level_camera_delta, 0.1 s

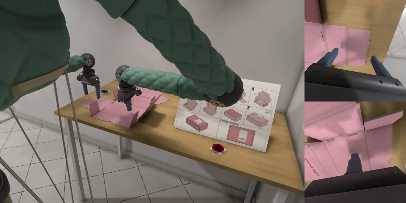R -110 514 955, 8 99 15, -43 17 -89, 0. L -353 509 1110, 4 100 -2, -83 4 55, 100. Base. Camera 562, 1 44 90, 100 -3 0

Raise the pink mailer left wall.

R501506500500500500500 L500508499500500500500 B500500500
